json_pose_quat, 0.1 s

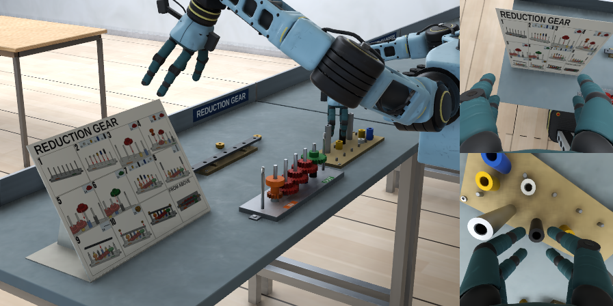R 547 -398 54, -1 0 -100, -50 87 0, 29, tips 18 -22 131, 19 23 131, -19 23 131, -19 -23 131. L 487 465 402, 47 6 -88, 13 -99 0, 112, tips 19 66 131, 19 -66 131, -19 -66 131, -19 66 131. Base. Camera -375 1531 733, 53 -78 -34, -83 -56 0
{"right": {"position": [0.547, -0.398, 0.054], "rotation": [0.003, 0.258, -0.966, -0.001], "gripper": 0.029, "thumb": [0.018, -0.022, 0.131], "index": [0.019, 0.023, 0.131], "middle": [-0.019, 0.023, 0.131], "ring": [-0.019, -0.023, 0.131]}, "left": {"position": [0.487, 0.465, 0.402], "rotation": [0.016, -0.968, -0.065, -0.242], "gripper": 0.112, "thumb": [0.019, 0.066, 0.131], "index": [0.019, -0.066, 0.131], "middle": [-0.019, -0.066, 0.131], "ring": [-0.019, 0.066, 0.131]}, "base": [0.000, 0.000, 0.000]}

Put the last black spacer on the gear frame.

{"right": {"position": [0.548, -0.397, 0.053], "gripper": 0.016, "thumb": [0.018, -0.012, 0.132], "index": [0.019, 0.012, 0.131], "middle": [-0.019, 0.013, 0.132], "ring": [-0.019, -0.018, 0.131]}}
